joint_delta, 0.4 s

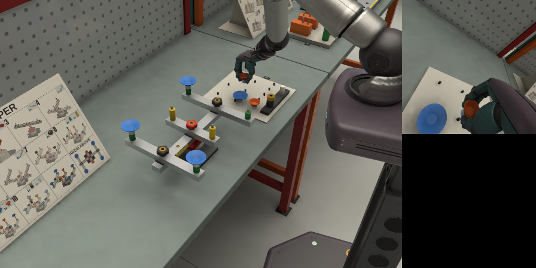R joints 16 63 -31 106 -43 -34 54, 468 -308 68, 1 0 -100, 87 -49 1, 11, tips 14 34 123, 24 60 125, 6 60 125, -10 41 56, -21 41 52. Torso joints 864. Base. Camera 165 952 909, 27 -71 -65, -94 -35 0

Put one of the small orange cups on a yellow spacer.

R387345505589502596514489t504522492i498488496m500490495r500502499l500501499 B500500500
